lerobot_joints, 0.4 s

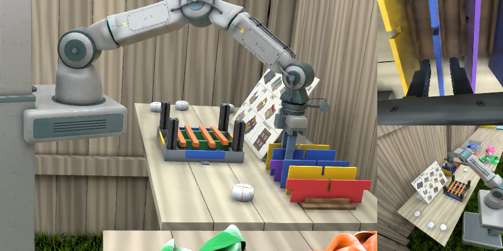R joints 34 61 -27 65 28 60 -42, 502 -482 73, 0 1 -100, -36 -93 -1, 26. Torso joints 544. Base. Camera -481 -1554 544, 50 82 -28, 86 -50 8
{"j1.pos": 33.7, "j2.pos": 61.4, "j3.pos": -27.4, "j4.pos": 65.4, "j5.pos": 28.3, "j6.pos": 59.9, "j7.pos": -42.0, "grip.pos": 23, "t1.pos": 544.1, "forward.pos": 0.0, "left.pos": 0.0, "turn_left.pos": 0.0}

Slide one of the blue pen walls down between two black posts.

{"j1.pos": 33.7, "j2.pos": 61.5, "j3.pos": -27.4, "j4.pos": 65.3, "j5.pos": 28.3, "j6.pos": 59.9, "j7.pos": -41.9, "grip.pos": 0, "t1.pos": 544.1, "forward.pos": 0.0, "left.pos": 0.0, "turn_left.pos": 0.0}
